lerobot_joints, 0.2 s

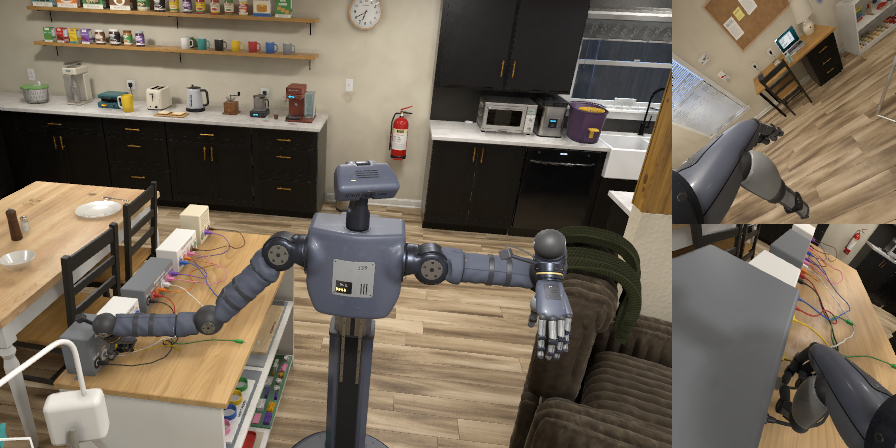R joints 13 39 70 54 -32 -98 114, 125 -783 32, 9 -20 -97, -98 15 -12, 0, tips 15 37 107, 19 53 108, 7 45 64, -10 42 57, -22 41 52. L joints 8 88 34 111 90 -95 20, 410 455 471, 0 0 -100, -100 0 0, 96, tips 15 12 123, 21 -106 124, 4 -106 125, -13 -107 122, -28 -104 102. Torso joints 802. Base. Camera 1441 65 1198, -91 -8 -42, -11 99 4
{"right_j1.pos": 12.9, "right_j2.pos": 39.0, "right_j3.pos": 70.1, "right_j4.pos": 53.9, "right_j5.pos": -31.8, "right_j6.pos": -97.7, "right_j7.pos": 114.4, "right_grip.pos": 0, "right_thumb_x.pos": 15.5, "right_thumb_y.pos": 37.0, "right_thumb_z.pos": 106.5, "right_index_x.pos": 18.9, "right_index_y.pos": 52.8, "right_index_z.pos": 108.2, "right_middle_x.pos": 6.5, "right_middle_y.pos": 44.9, "right_middle_z.pos": 63.9, "right_ring_x.pos": -10.3, "right_ring_y.pos": 42.4, "right_ring_z.pos": 57.0, "right_little_x.pos": -21.9, "right_little_y.pos": 41.3, "right_little_z.pos": 52.2, "left_j1.pos": 8.0, "left_j2.pos": 88.3, "left_j3.pos": 34.1, "left_j4.pos": 111.1, "left_j5.pos": 90.5, "left_j6.pos": -95.3, "left_j7.pos": 20.3, "left_grip.pos": 100, "left_thumb_x.pos": 15.0, "left_thumb_y.pos": 12.0, "left_thumb_z.pos": 123.1, "left_index_x.pos": 21.1, "left_index_y.pos": -105.7, "left_index_z.pos": 124.2, "left_middle_x.pos": 4.0, "left_middle_y.pos": -106.2, "left_middle_z.pos": 125.3, "left_ring_x.pos": -12.6, "left_ring_y.pos": -106.9, "left_ring_z.pos": 121.5, "left_little_x.pos": -28.2, "left_little_y.pos": -104.4, "left_little_z.pos": 102.2, "t1.pos": 801.9, "forward.pos": 0.0, "left.pos": 0.0, "turn_left.pos": 0.0}

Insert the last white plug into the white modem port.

{"right_j1.pos": 14.2, "right_j2.pos": 41.9, "right_j3.pos": 69.5, "right_j4.pos": 48.4, "right_j5.pos": -31.8, "right_j6.pos": -95.3, "right_j7.pos": 115.5, "right_grip.pos": 0, "right_thumb_x.pos": 18.7, "right_thumb_y.pos": 46.7, "right_thumb_z.pos": 100.7, "right_index_x.pos": 21.4, "right_index_y.pos": 42.7, "right_index_z.pos": 102.3, "right_middle_x.pos": 6.5, "right_middle_y.pos": 45.1, "right_middle_z.pos": 63.6, "right_ring_x.pos": -10.6, "right_ring_y.pos": 42.7, "right_ring_z.pos": 56.3, "right_little_x.pos": -21.8, "right_little_y.pos": 42.1, "right_little_z.pos": 51.6, "left_j1.pos": 7.9, "left_j2.pos": 89.2, "left_j3.pos": 33.8, "left_j4.pos": 111.6, "left_j5.pos": 90.9, "left_j6.pos": -94.7, "left_j7.pos": 21.0, "left_grip.pos": 100, "left_thumb_x.pos": 15.0, "left_thumb_y.pos": 12.0, "left_thumb_z.pos": 123.1, "left_index_x.pos": 21.1, "left_index_y.pos": -105.6, "left_index_z.pos": 124.2, "left_middle_x.pos": 4.0, "left_middle_y.pos": -106.2, "left_middle_z.pos": 125.3, "left_ring_x.pos": -12.6, "left_ring_y.pos": -106.9, "left_ring_z.pos": 121.5, "left_little_x.pos": -28.2, "left_little_y.pos": -104.4, "left_little_z.pos": 102.2, "t1.pos": 801.9, "forward.pos": -0.1, "left.pos": 0.0, "turn_left.pos": 0.0}
